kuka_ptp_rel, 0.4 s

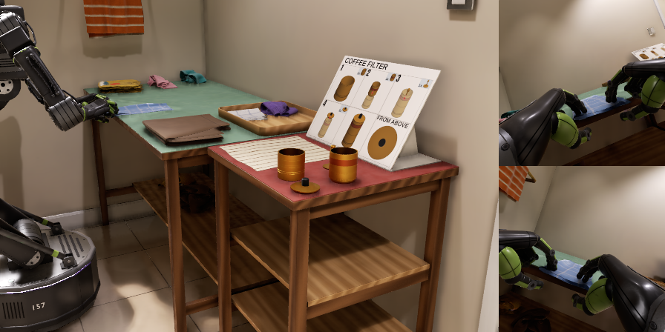R joints 26 32 -91 113 -64 -65 118, 378 15 778, 63 46 -63, 71 -1 70, 31, tips 15 25 124, 24 71 125, 6 71 125, -10 40 66, -21 39 59. L joints 19 52 -83 118 -74 -56 131, 378 100 775, 64 -45 -62, -70 0 -72, 30, tips 15 -26 124, 23 -70 125, 6 -73 125, -10 -40 64, -21 -39 58. Torso joints 379. Base. Camera -53 -2078 1243, 43 85 -31, 89 -46 -1

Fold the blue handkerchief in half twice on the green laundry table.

R: PTP_REL {A1 0.38, A2 0.22, A3 0.42, A4 0.54, A5 0.76, A6 0.26, A7 -0.54}
R: GRIP(21.4)
R: SET_thumb({thumb_x 0.0, thumb_y 4.6, thumb_z 0.1})
R: SET_index({index_x -0.2, index_y -4.1, index_z 0.4})
R: SET_middle({middle_x 0.2, middle_y -5.0, middle_z 1.1})
L: PTP_REL {A1 0.40, A2 0.15, A3 0.34, A4 0.45, A5 0.84, A6 0.35, A7 -0.54}
L: GRIP(20.9)
L: SET_thumb({thumb_x 0.1, thumb_y -2.2, thumb_z -0.7})
L: SET_index({index_x 0.4, index_y 3.3, index_z -0.3})
L: SET_middle({middle_x 0.2, middle_y 3.1, middle_z 0.6})
L: SET_ring({ring_x 0.1, ring_y -0.9, ring_z -1.7})
L: SET_little({little_x -0.2, little_y -1.1, little_z -1.5})
